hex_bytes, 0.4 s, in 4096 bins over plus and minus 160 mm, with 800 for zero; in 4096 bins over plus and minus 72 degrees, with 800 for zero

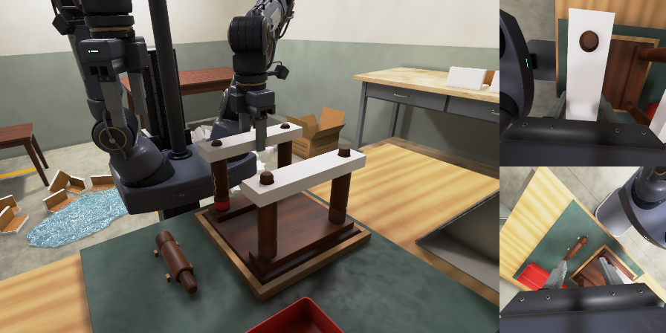R -212 137 506, 0 100 0, 17 0 99, 62. L -1 248 639, 0 100 0, 53 0 -85, 53. Base. Camera 458, -1 44 90, 100 3 0

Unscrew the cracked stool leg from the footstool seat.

80080080080080080070A8A47F75398008008008C2800800800
